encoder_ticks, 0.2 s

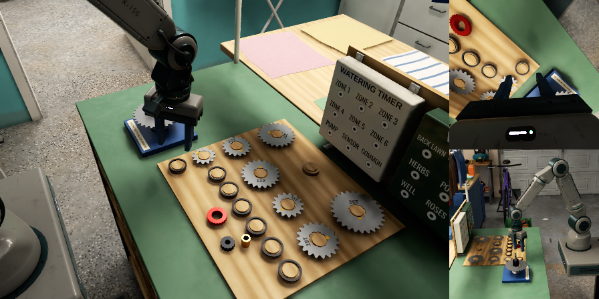R joints -14 17 -1 122 3 43 -34, 440 92 952, -6 2 -100, -70 71 6, 51. Torso joints 516. Base. Camera 230 -464 1461, 39 63 -67, 86 -51 1
1893,2247,2034,3442,2085,2541,1656,51,516,0,0,2048

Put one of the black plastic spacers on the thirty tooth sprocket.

1881,2276,2032,3485,2062,2432,1664,51,517,0,0,2048
